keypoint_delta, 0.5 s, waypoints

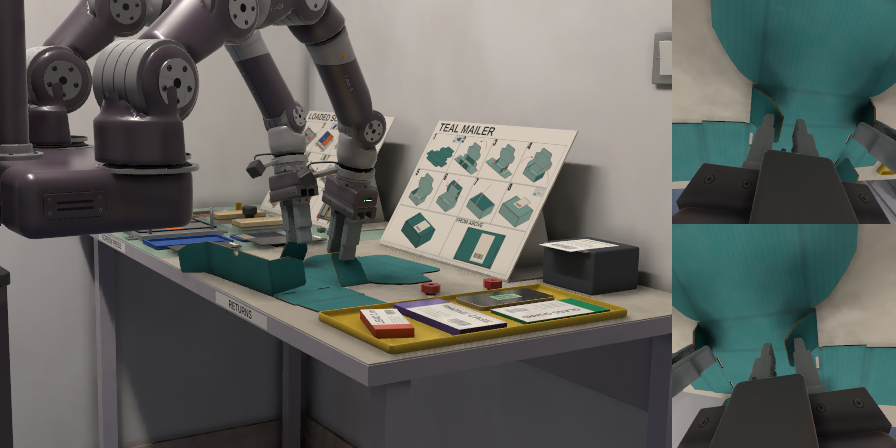R 13 293 1608, -14 97 19, 56 23 -79, 26. L -65 293 1718, 13 97 -19, 57 -23 -79, 26. Base. Camera 352, 0 15 99, 100 -1 0

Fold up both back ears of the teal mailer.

R498528502480481531482498527 L502529497522481472519497475 B500500500
